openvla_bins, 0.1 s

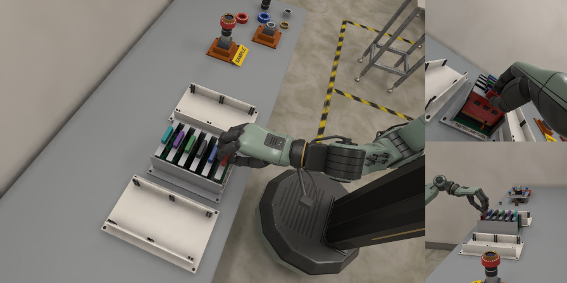R 40 40 633, -55 25 80, -74 -59 -32, 9, tips 20 44 148, 27 71 151, 6 73 150, -16 65 146. Camera 698, 9 -48 -87

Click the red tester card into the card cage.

128 130 133 128 128 128 0 128 128 128 128 128 128 128 128 128 128 128 128
